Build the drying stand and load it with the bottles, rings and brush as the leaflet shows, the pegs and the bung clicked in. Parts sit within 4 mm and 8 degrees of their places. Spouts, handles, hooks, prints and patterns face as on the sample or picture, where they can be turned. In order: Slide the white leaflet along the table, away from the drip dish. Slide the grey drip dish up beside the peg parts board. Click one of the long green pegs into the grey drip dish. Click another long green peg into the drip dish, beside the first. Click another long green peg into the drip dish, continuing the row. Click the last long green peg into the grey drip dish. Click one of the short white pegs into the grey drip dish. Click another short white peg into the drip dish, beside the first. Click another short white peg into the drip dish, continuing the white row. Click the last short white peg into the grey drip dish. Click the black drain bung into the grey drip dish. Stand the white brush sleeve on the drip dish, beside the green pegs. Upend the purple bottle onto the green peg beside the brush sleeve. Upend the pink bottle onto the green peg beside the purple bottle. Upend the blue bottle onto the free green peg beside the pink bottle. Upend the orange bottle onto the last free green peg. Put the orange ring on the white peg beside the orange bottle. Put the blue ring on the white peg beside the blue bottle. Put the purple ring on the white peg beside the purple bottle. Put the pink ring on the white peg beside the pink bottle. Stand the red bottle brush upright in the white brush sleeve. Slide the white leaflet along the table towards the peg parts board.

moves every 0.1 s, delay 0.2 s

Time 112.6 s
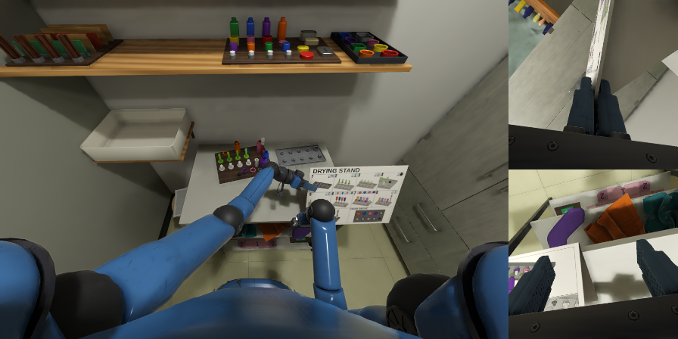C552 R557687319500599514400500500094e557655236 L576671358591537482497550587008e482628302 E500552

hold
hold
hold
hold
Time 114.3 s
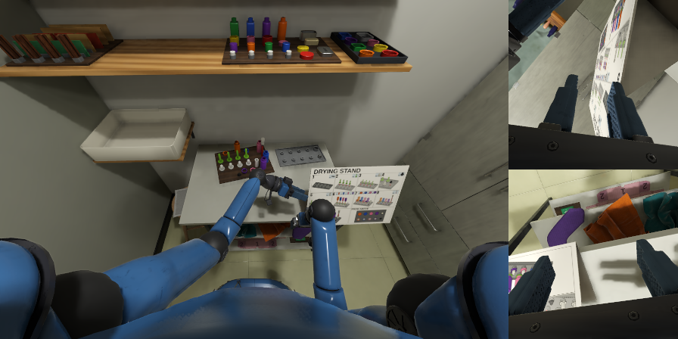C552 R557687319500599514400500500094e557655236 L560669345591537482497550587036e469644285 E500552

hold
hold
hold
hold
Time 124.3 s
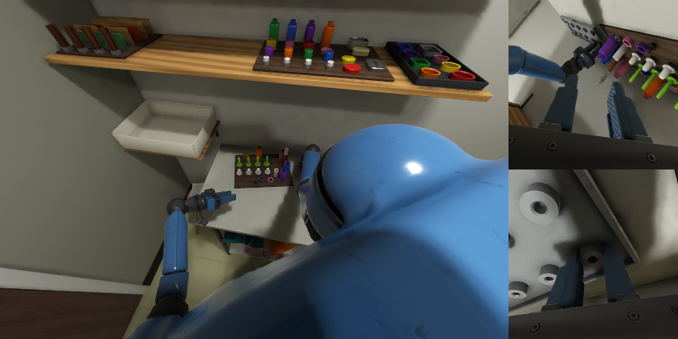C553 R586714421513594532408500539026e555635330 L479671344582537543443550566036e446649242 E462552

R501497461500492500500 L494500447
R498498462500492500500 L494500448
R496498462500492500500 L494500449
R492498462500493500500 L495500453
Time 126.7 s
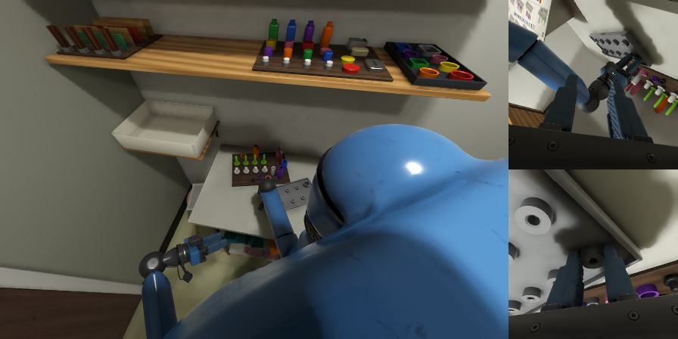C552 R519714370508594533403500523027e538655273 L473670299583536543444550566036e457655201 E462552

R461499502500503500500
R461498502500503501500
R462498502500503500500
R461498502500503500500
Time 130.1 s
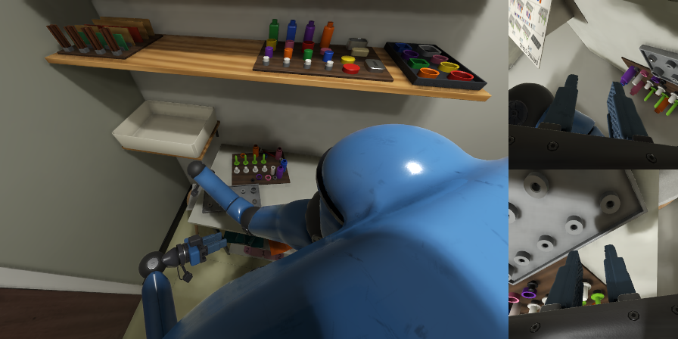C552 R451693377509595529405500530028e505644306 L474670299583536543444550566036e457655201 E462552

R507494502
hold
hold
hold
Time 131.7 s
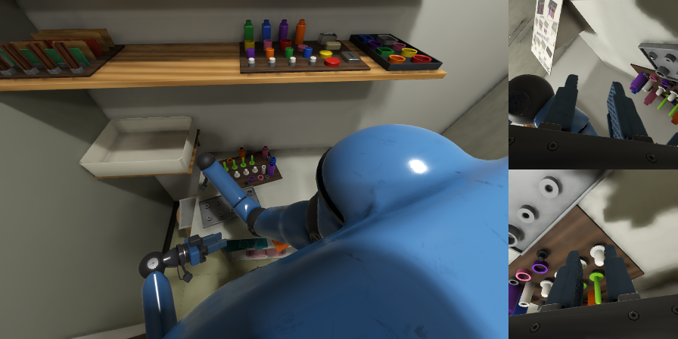C552 R458687379506596527402500521028e509645307 L474670299583536543444550566036e457655201 E462552

B521520466
B514515476
B507508488
hold
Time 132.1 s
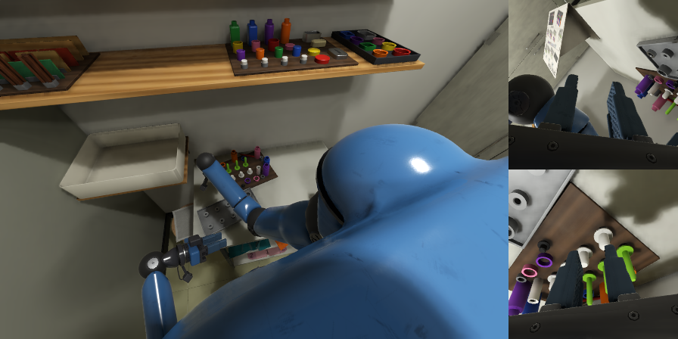C552 R458687379507596527402501521028e510645306 L474671299583536543444550566036e458655200 E462552

hold
hold
hold
hold
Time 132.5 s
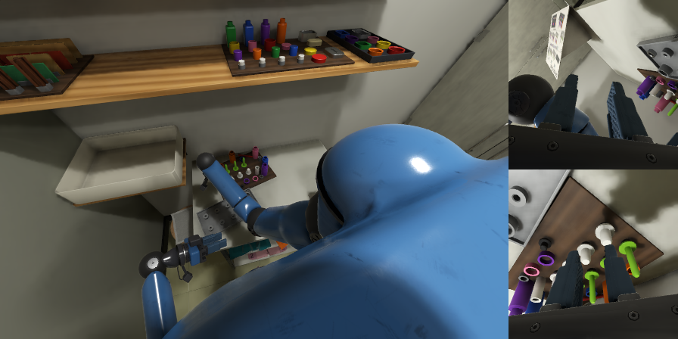C552 R458687379506596527402500521028e509645306 L474670299583536543444550566036e457655201 E462552

hold
hold
hold
hold
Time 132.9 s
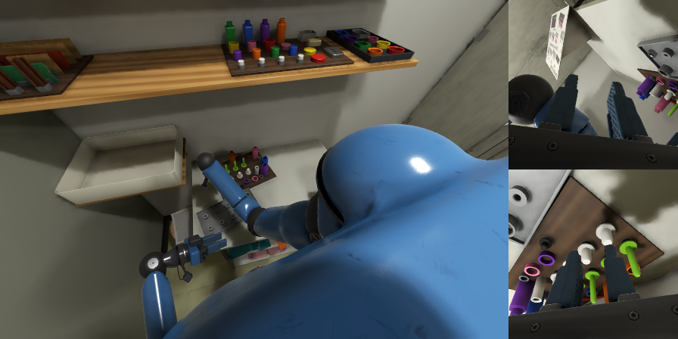C552 R458687379506596527402501521028e509645306 L474670299583536543444550566036e457655201 E462552

R501500500
R500505500e500505500 L500505500e500505500
R499513500e500513500 L500513500e500513500
R499519500e500519500 L500519500e500519500
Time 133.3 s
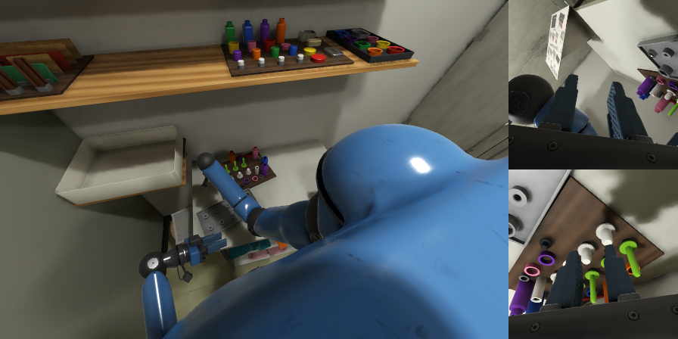C552 R458687379506596527402500521028e509645306 L473670299583536543444550566036e457655201 E462552

R500518500e500520500 L500518500e500520500
R501513500e500515500 L500513500e500515500
hold
hold
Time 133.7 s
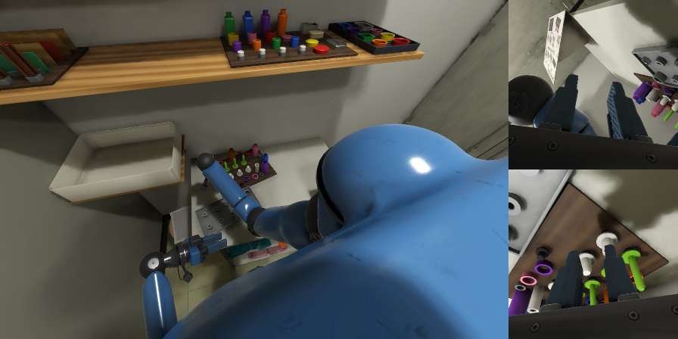C552 R458688379506596527402500521028e509645306 L474671299583536543444550566036e457655201 E462552

hold
hold
R499500501 L499499499
R496496510500498500500 L495495496
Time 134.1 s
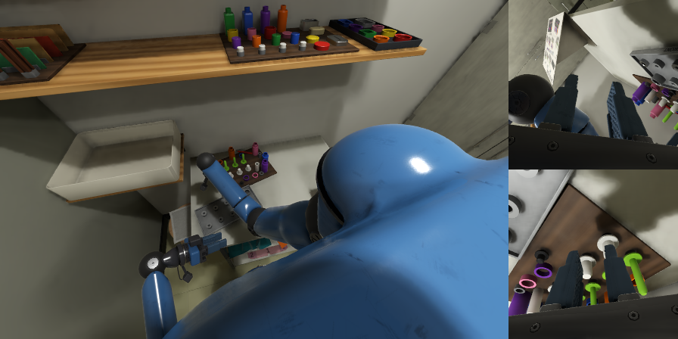C552 R458687379506596527402500521028e509645306 L474670299583536543444550566036e457655201 E462552

R492491520499497500500 L490489492
R487486531499495500500 L484482487
R484482540499493501500 L479477484
R485482540499494501500 L479478484
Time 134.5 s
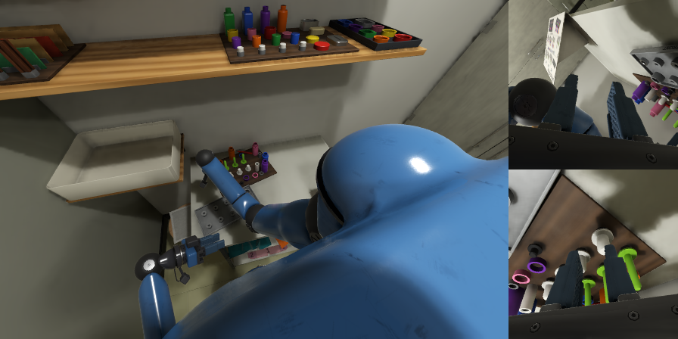C552 R456685383506596527402501518028e506643310 L471668297583536543444550566036e458655200 E462552

R487484535500495500500 L482480485
R490490526500496500500 L487484489
R493497517500496501500 L491489492
R496507510 L496494496
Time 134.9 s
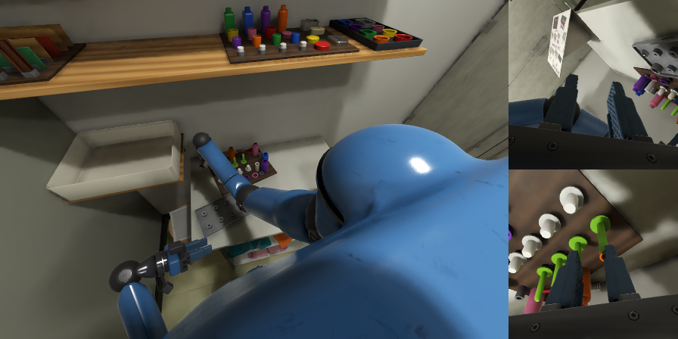C552 R450678400503597526400501509028e499632324 L462658290582536543443550566036e459655201 E462552

R498512504 L499498499
R500509501500500500500
hold
hold
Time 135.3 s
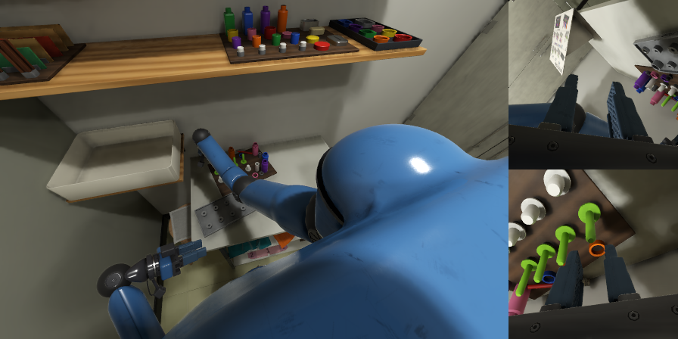C552 R447680405501597526400500506028e496627328 L460655288583536543444550566036e459655202 E462552

hold
R500510499
R500520499
R500525499
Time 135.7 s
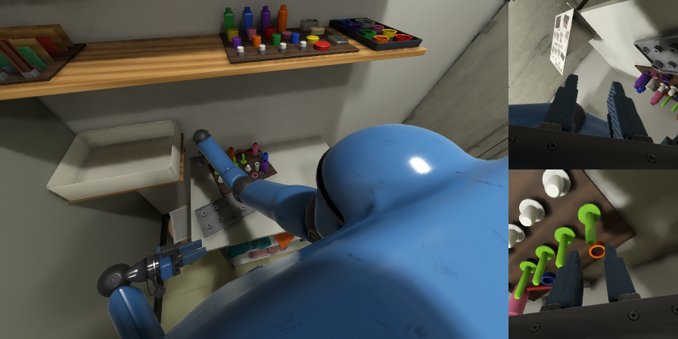C552 R447682406501597526400500506028e496627328 L460655288583536543444550566036e459655202 E462552

R500526500
R500527500
R500526500
R500522500
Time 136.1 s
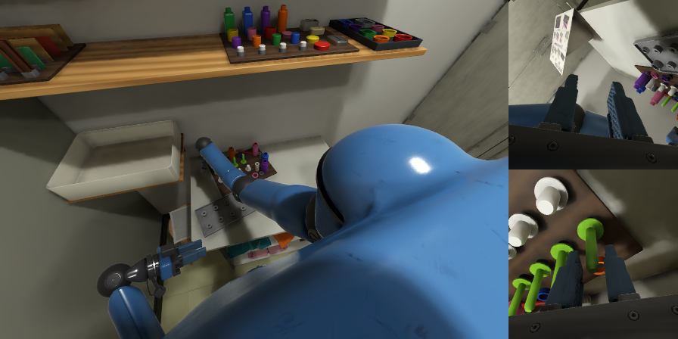C552 R447693405502597526400500506028e496627328 L460655288583536543444550566036e459655202 E462552

R500517500
R500509500
hold
hold
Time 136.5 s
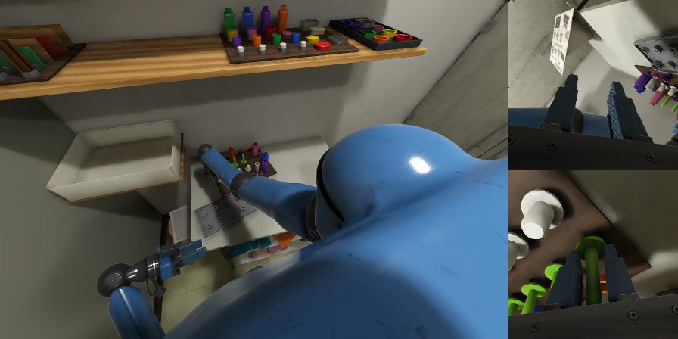C552 R447702405502597526400500506028e495624330 L460655288583536543444550566036e459655202 E462552

R501499499500500500473
hold
R500500500
hold
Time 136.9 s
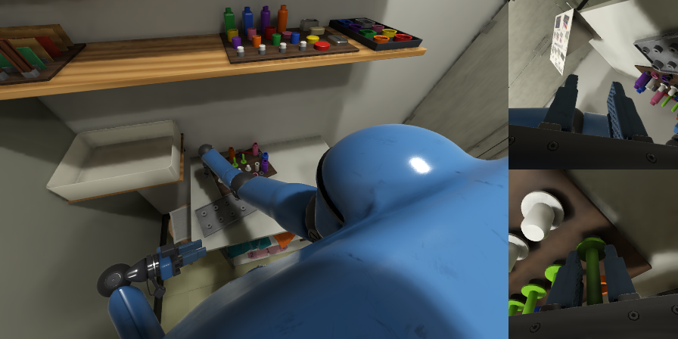C552 R447702405502597526400500506028e495624330 L460655288583536543444550566036e459655202 E462552

hold
hold
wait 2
R500490500
R500480499
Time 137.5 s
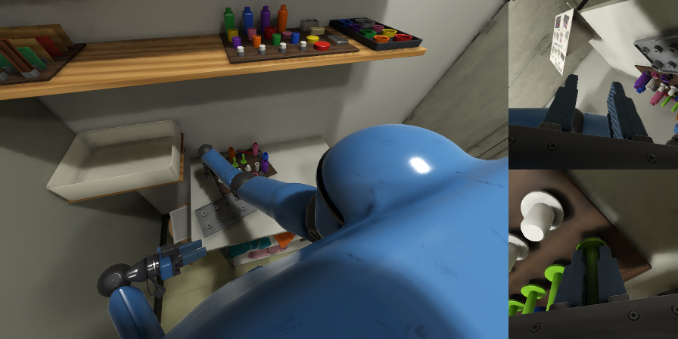C552 R447702405502597526400500506017e495624330 L460655288583536543444550566036e459655202 E462552

R499478495500499500500
R498480488499498499500
R496484476498497499500
R494490464498495499500
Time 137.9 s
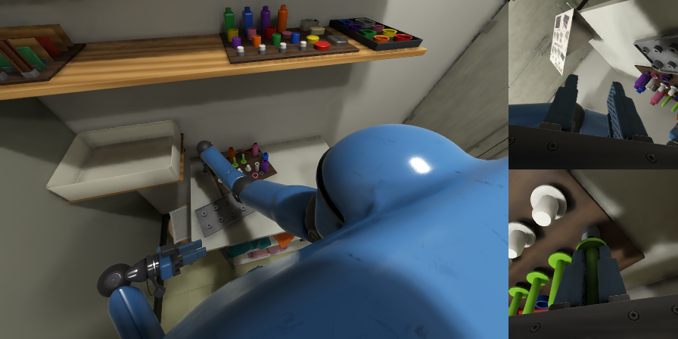C552 R447695404501597526400500505017e496627328 L460655288583536543444550566036e459655202 E462552

R494496455498493500500
R496498450497492501500
R498500448498491502500
R499502449499490503500
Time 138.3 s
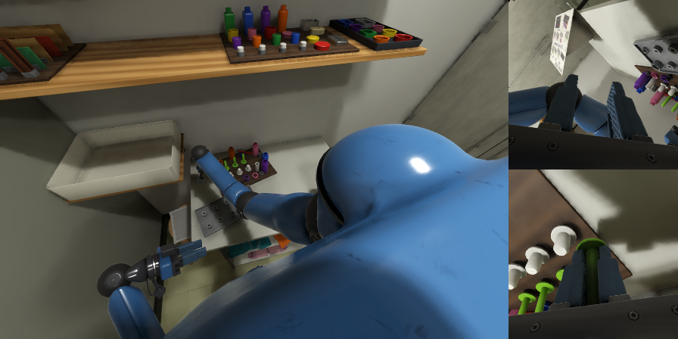C552 R445691387499597523400500496017e500636317 L460655288583536543444550566036e459655202 E462552

R499502449500489502500
R498502449500490500500
R495501450501491499500
R492501453502491499500
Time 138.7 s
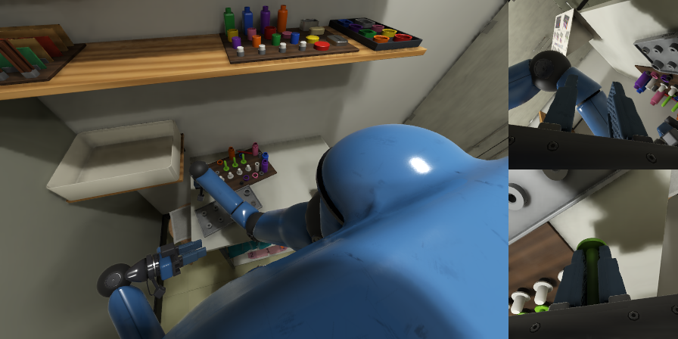C552 R444691364493597522402497481017e508646302 L460655288583536543444550566036e459655202 E462552

R490503459502493499500
R490506467502495499500
R493510479501497500500
R497511490
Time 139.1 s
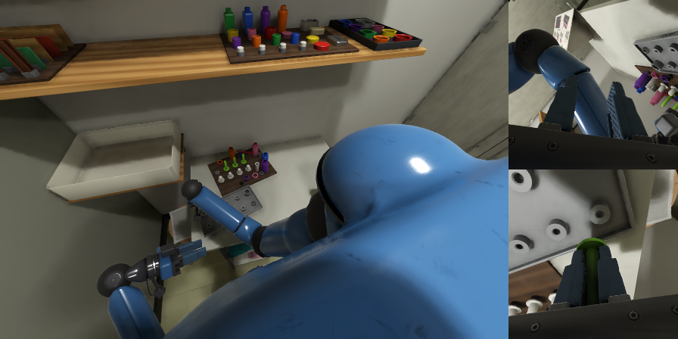C552 R440692345492597524405500469017e513651292 L460655288583536543444550566036e459655202 E462552

R498507496
hold
hold
hold
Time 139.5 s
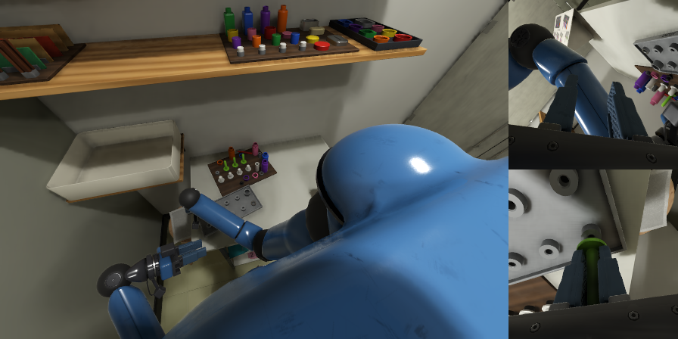C552 R439696340491597524405500468017e514651289 L460655288583536543444550566036e459655202 E462552

R500499501497499499500
R500498502494499497500
R500496502491500496500
R500496502490500496500
R500498502491500497500
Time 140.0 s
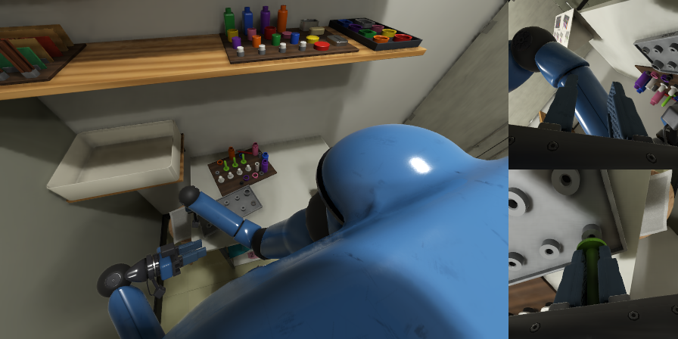C552 R439695341493598520406500467017e512651291 L460655288583536543444550566036e459655202 E462552

R500501501493500498500
R500507500496500499500
R500512500
R500509500
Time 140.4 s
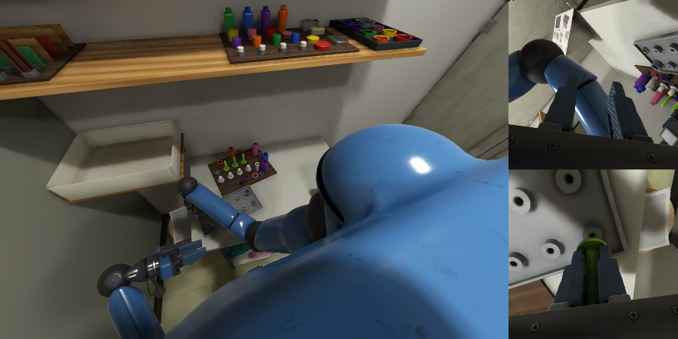C552 R439695341498600507406500467017e508648295 L460655288583536543444550566036e459655202 E462552

hold
hold
hold
R500503499
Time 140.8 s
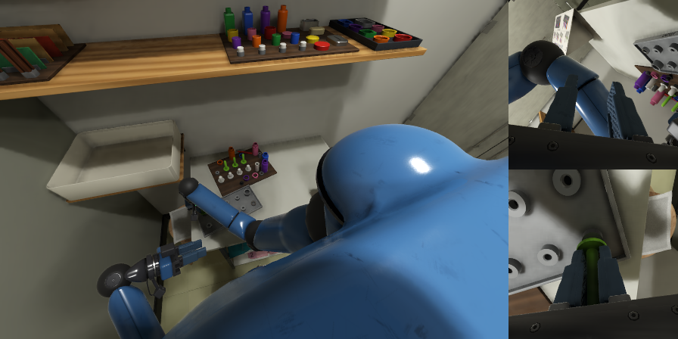C552 R439698341498600506406500467017e507648296 L460655288583536543444550566036e459655202 E462552

R500506499
R500508500
R500509500
R501511499
R502514499
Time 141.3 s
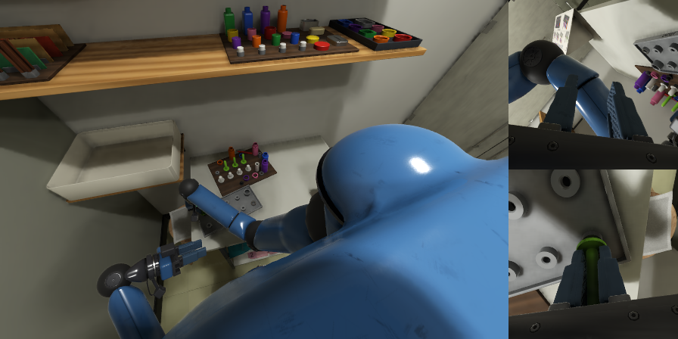C552 R438700342498600506406500467017e507648296 L460655288583536543444550566036e459655202 E462552

R504518498
R506523497499500498500
R507527496
R508531496498500496500
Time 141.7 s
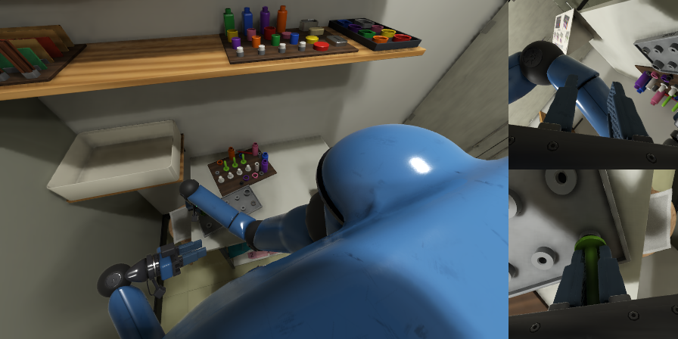C552 R438701343497600507406499467017e507648296 L460656288583536543444550566036e459655203 E462552

R509534495
R509536495
R498503504499500500500
hold
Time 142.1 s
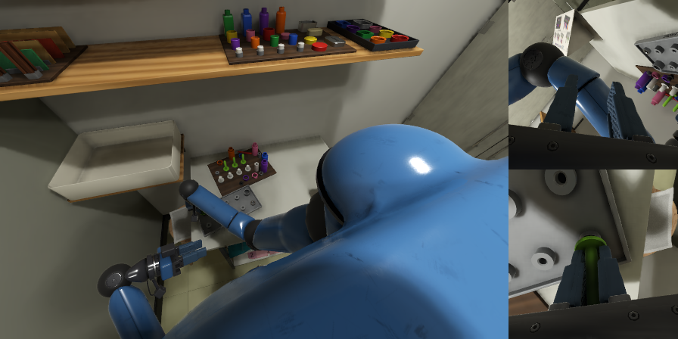C552 R437702344497600508406500467017e505648298 L459656289582536543444550566036e458655204 E462552

hold
hold
L501500499
R500503500501500500500
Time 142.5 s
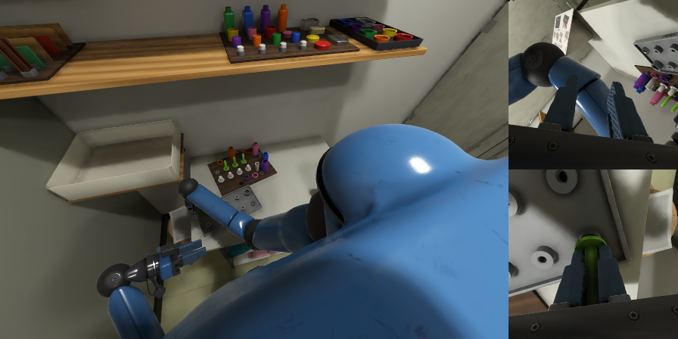C552 R438701343498600506406500467017e506647296 L460655288583536543444550566036e459655202 E462552

hold
R501502499
R502504498499500499500
R503505497
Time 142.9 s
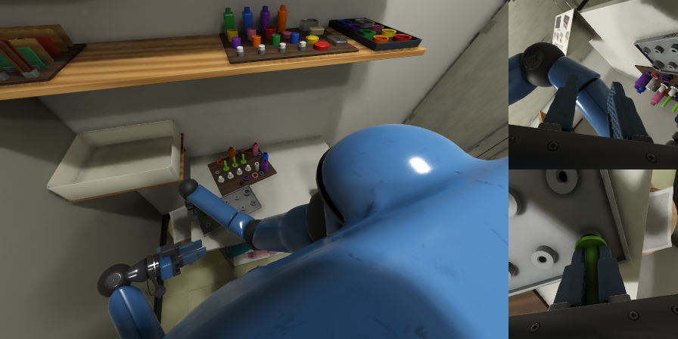C552 R437701343498600507406500467017e506648296 L460655288583536543444550566036e459655202 E462552

hold
R503505498
R502505498
hold
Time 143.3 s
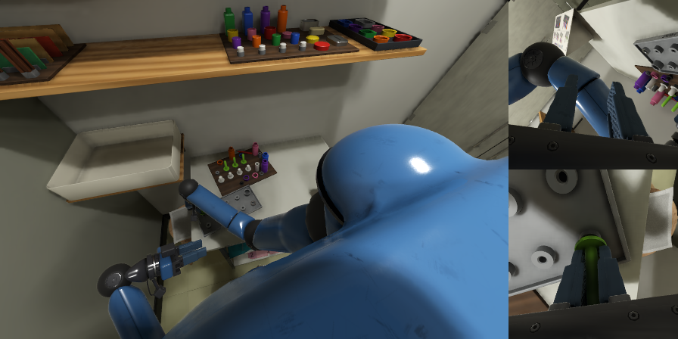C552 R438701343498600507406500467017e507648296 L460656288583536543444550566036e459655202 E462552

R502505497
hold
R503505497
R504505497
R504505498
R503506499
R504511499
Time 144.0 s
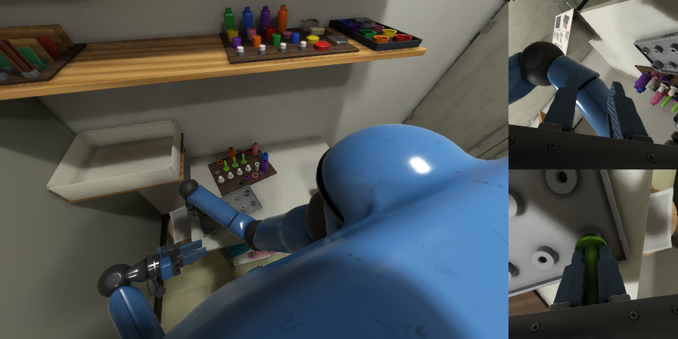C552 R438701342498600507406500467016e507648296 L460656288583536543444550566036e459655202 E462552

R504516499499500498500
R505521498
R505524498499500498500
R505526498
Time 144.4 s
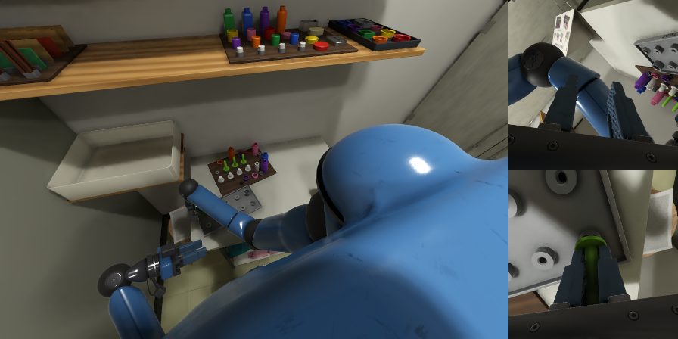C552 R437702343498600507406500467016e506648297 L460656289583536543444550566036e458655203 E462552

R506528498
L497501504
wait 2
R506527498
R505521499
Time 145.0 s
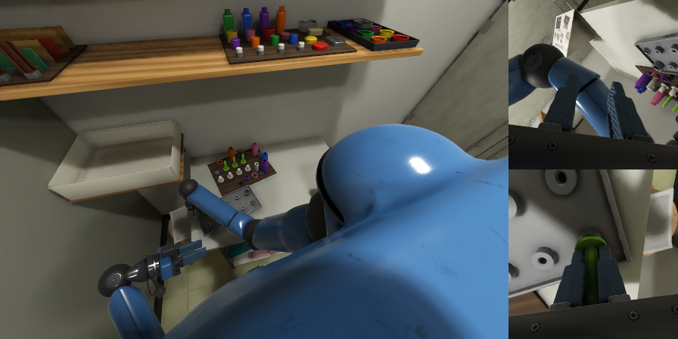C552 R437702344498600507405500467016e505647298 L459656289583536543444550566036e458655204 E462552

R504514499
R503508499499500499500
R502503499
R502502499
hold
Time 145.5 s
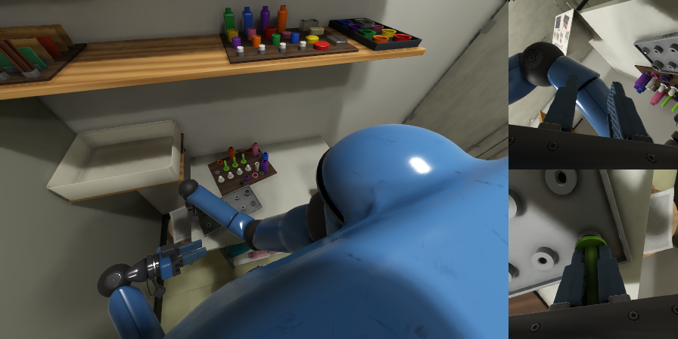C552 R438701343498600507405500467016e507648296 L460655288583536543444550566036e459655203 E462552

hold
hold
R502502499502500500500
R502501499505500501500
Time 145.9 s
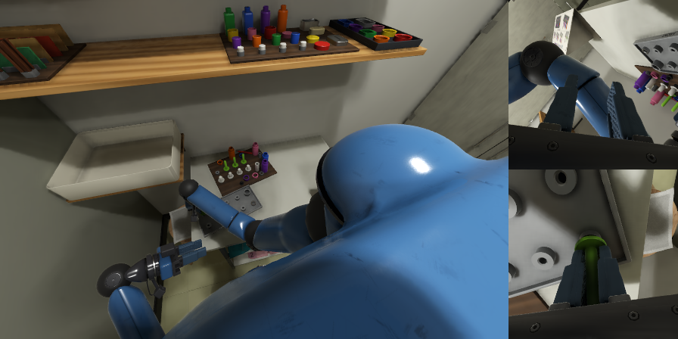C552 R438701342498600507405500467016e507648296 L460655288583536543444550566036e459655202 E462552

R502500499507500502500
R502500499508500503500
R502500499508500503500
R502500499507500502500
